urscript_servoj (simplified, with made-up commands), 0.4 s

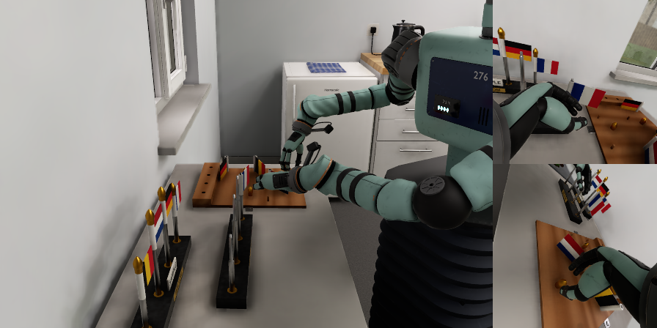R joints -42 42 31 113 99 -62 -27, 201 -501 48, 0 1 -100, 96 29 1, 30, tips 13 18 105, 20 61 106, 5 61 106. L joints 63 -2 -78 72 13 -34 135, 391 -300 116, -20 -83 -53, -97 23 0, 13, tips 13 -26 105, 18 -52 105, 4 -52 105. Torso joints 272. Base. Camera 841 601 589, -37 -85 -38, -92 40 -1
right: servoj([-0.7416, 0.7306, 0.5430, 1.9734, 1.7206, -1.0891, -0.4762])
right: rq_move(159)
right: set_thumb([0.013, 0.018, 0.105])
right: set_index([0.020, 0.061, 0.106])
right: set_middle([0.005, 0.061, 0.106])
left: servoj([1.0973, -0.0272, -1.3679, 1.2609, 0.2309, -0.5902, 2.3643])
left: rq_move(214)
left: set_thumb([0.013, -0.026, 0.105])
left: set_index([0.018, -0.052, 0.105])
left: set_middle([0.004, -0.052, 0.105])
set_torso([0.272])
set_base([0.000, 0.000, 0.0000])

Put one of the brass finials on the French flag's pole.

right: servoj([-0.7118, 0.7135, 0.5109, 1.9311, 1.6887, -1.0762, -0.5099])
right: rq_move(184)
right: set_thumb([0.013, 0.023, 0.105])
right: set_index([0.020, 0.056, 0.106])
right: set_middle([0.005, 0.056, 0.106])
left: set_thumb([0.013, -0.027, 0.105])
set_base([0.000, 0.000, 0.0003])
